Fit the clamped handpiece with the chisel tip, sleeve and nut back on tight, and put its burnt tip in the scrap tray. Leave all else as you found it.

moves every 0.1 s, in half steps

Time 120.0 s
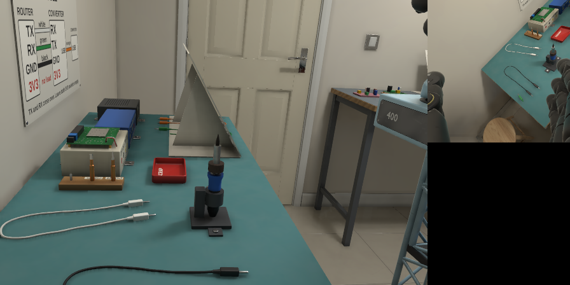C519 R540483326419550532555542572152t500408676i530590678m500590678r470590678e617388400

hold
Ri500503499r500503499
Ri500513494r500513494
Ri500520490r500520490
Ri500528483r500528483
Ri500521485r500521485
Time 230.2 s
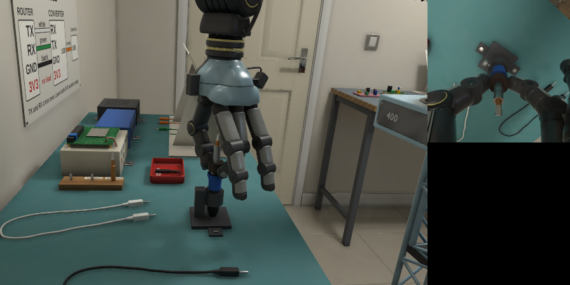C519 R505558394500600500562500421020t500477675i530594677m500521677r470595676e561407455

R500498500500600500500
R500498500500598500500
R500498500500598500500
R500498500500600500500
R500498500500598500500t500515494m500476490
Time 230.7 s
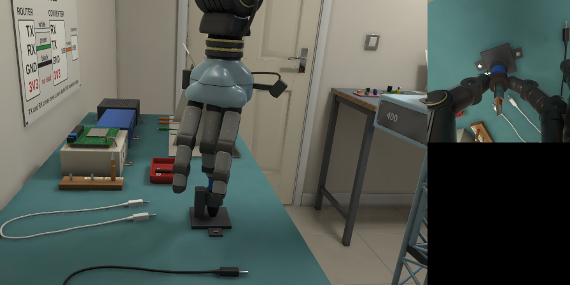C519 R505558394500600500465500406020t500477675i530594677m500520677r470595676e565402443

R500498500500576500500t500506498m500491497
R500498498500550500500t500499500m500500501
R500498500500524500500m500501500
R500498500500508500500
Rt500500499m500501499
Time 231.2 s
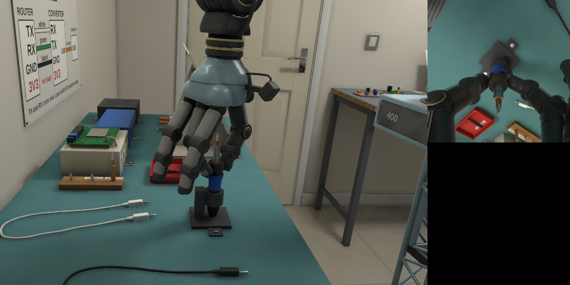C519 R505558394500600500430500429024t500475675i530594677m500522678r470595676e567401437

Rt500498500m500502500
Rt500497500m500504500
R500500500500496500500t500497500m500503500
R500500500500476500500t500498500i500504498r500504498
R500500500502448500500i500517491m500502500r500515492
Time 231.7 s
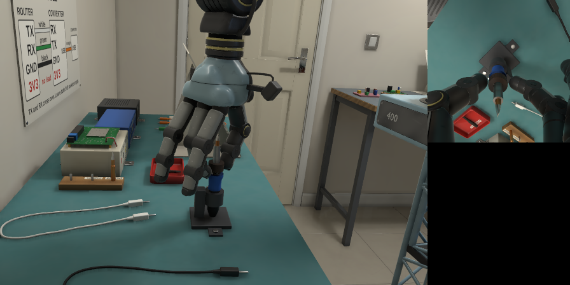C519 R505558394500600500439500421031t500471675i530596676m500526677r470597675e567401438

R500500502502424500500t500499500i500523486r500517491
R500500500500408500500i500521486r500516490
R500500500500400500500t500499501i500514490r500514490
R500500502500400500500i500508493m500501501r500512491
R500500500500400500500i500505496r500509493
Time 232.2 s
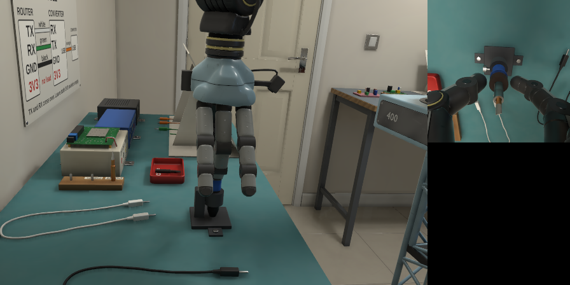C519 R505558394500600500522500402035t500470676i530622659m500528678r470622659e564404448

R500502500500400500500e476522553
R500500500502400500500
R500500500502400500500
R500500500500400500500
R500502500500402498500
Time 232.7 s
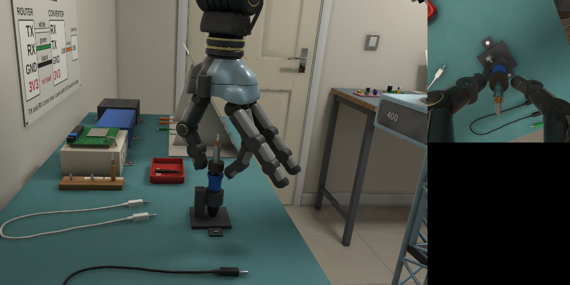C519 R505558394500600500592500460035t500470676i530625657m500528678r470624657e558410461

R500502502500404498500
R500500500500406500500
R500500500500406500500
R500500500500404500500
R498502500500404500500e476546551
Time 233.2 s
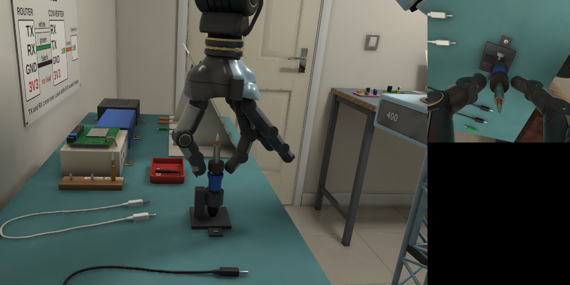C519 R505558394500600500592500538035t500470676i530625657m500528678r470624657e552420474

R500500500500406500500
R502500500500408500500
R500500498500410500500
R502502498500410500500
R500502500500410500500
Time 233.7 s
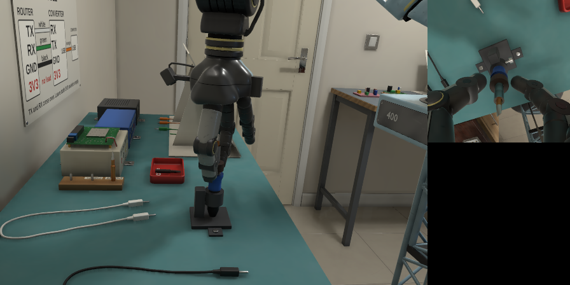C519 R505558394500600500531500595035t500470676i530625657m500528678r470624657e547432486

R500500500500410500500
R500500500500412500500
R502500500500412500500
R502500500500412500500
R500500500500412500500e483546525
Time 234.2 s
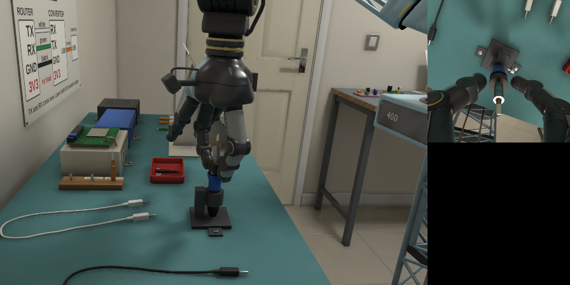C519 R505558394500600500443500582035t500470676i530625657m500528678r470624657e542443494

R500500500502414500500
R500502502502414500500
R502500500500414500500
R500500500500416500500e487544520
R500500500500416500500
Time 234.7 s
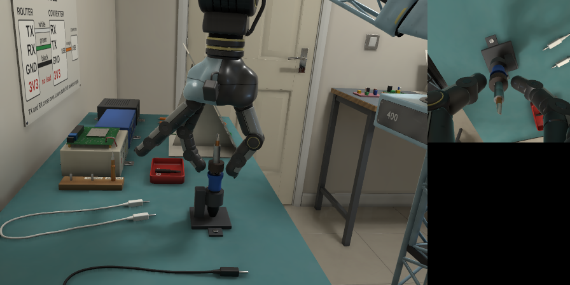C519 R505558394500600500403500525035t500470676i530625657m500528678r470624657e539454499

R500502500500416500500
R500500500502416500500
R500500500502416500500
R500500498500416498500e490538510
R500500500500416498500
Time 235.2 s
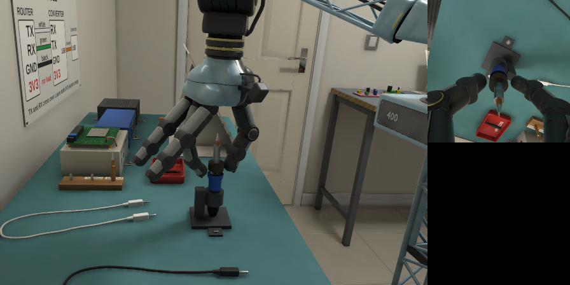C519 R505558394500600500418500442035t500470676i530625657m500528678r470624657e536464503

R500500502500416500500
R500500500502420502500t500503500m500497500
R500500500502436500500t500506500m500494500e492526504
R500500500500458500500
R500500500500486500500t500505500m500494500
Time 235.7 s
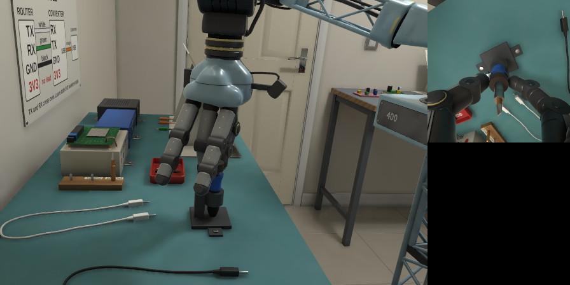C519 R505558394500600500463499407025t500475676i530625657m500523679r470624657e535471505

R502500500500512500500t500506498i500499501m500491497r500499501
R500500498500538500500t500512495i500496504m500480492r500496504
R500500500500558500500t500516494i500492507m500474489r500492507
R500500500500574500500t500514495i500491507m500478491r500492507
R500498500500582500500i500492506r500492506
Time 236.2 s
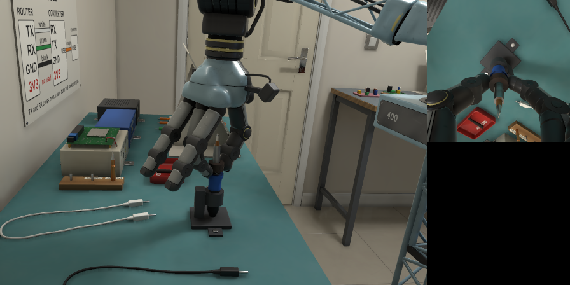C519 R505558394500600500424500435021t500477675i530616665m500521678r470617664e536466503

R500498500500584500500i500492506m500479492r500492506e506472492
R500498500500584500500i500492505m500480492r500493505
R500500500500584500500i500492505r500493505
R500498500500584500500
R500498498498586500500i500494504r500498501
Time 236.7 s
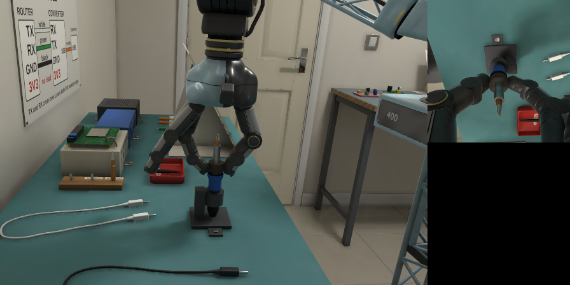C519 R505558394500600500400500507021t500477675i530606671m500521678r470607671e538457500

R500498500498588502500t500513496i500494503m500481493e512466488
R500498500500588502500
R500500498500586500500i500498501r500497501
R498498498500586500500i500497501r500496502
R498498500498588500500t500512496i500496502m500482493r500495503
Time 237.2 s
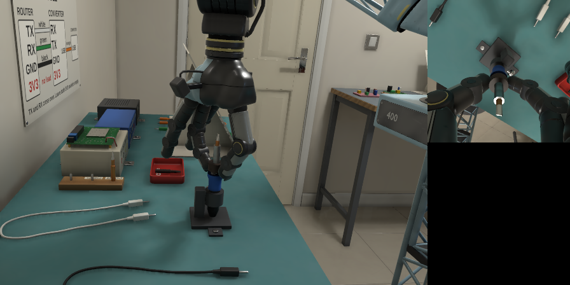C519 R505558394500600500437500577021t500477676i530598675m500521678r470603672e541447495

R498500500498588500500t500511496i500497501m500483494r500494503
R498500500500588500500i500497501m500484494r500496502
R498498500500588500500t500510496e513460474
R498500500500588502500m500485495r500497501
R498500500500590502500
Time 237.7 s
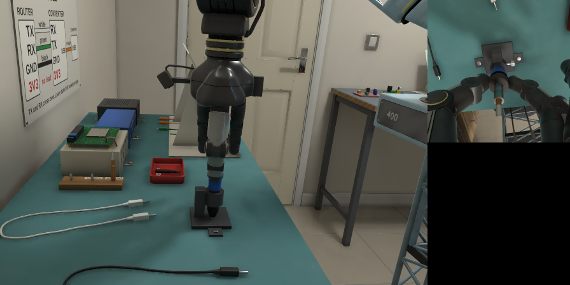C519 R505558394500600500514500599021t500477676i530595676m500521678r470597675e545436489

R498498500500592500500t500511496m500483494r500497501
R498498500500592500500t500512496m500482493r500498501
R498500500500590500500
R498498500500590500500
R498498502500592500500t500511496
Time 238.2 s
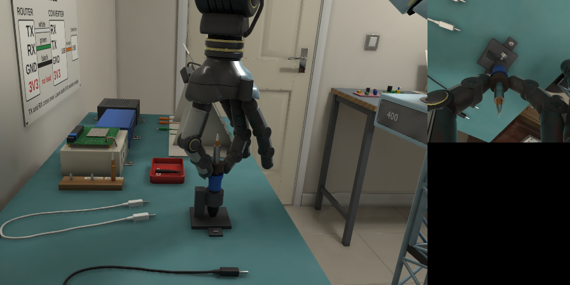C519 R505558394501600500583500555021t500478675i530595676m500522678r470595676e549424479

R498498502500594502500e521462461
R500498502500596502500
R500500502500596500500
R500498500500596500500
R500498502500596500500
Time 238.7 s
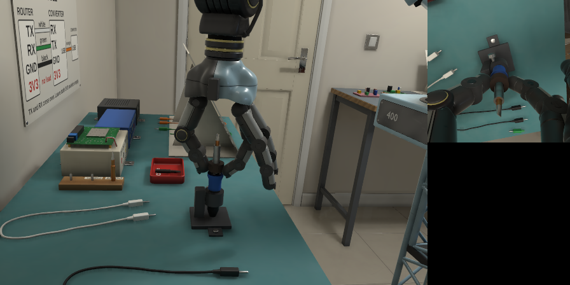C519 R505558394500600500595500470021t500477675i530595676m500522678r470595677e555414467

R500498502500598500500
R500498500500600500500
R500498500500600500500
R500498500500600500500
R500498500500600500500
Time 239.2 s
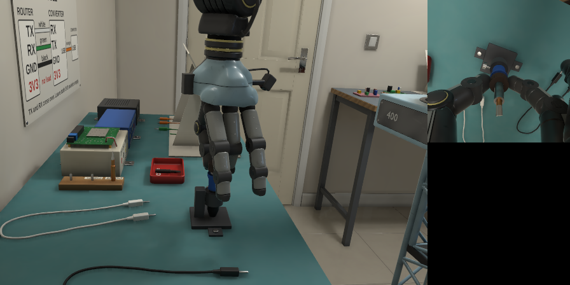C519 R505558394500600500532500405021t500477675i530595676m500522678r470595677e561406453

R500498500500598500500
R500498500500598502500
R500498500500600500500
R502498498500600500500t500511496m500483494
R500498498500580500500t500505499m500492498
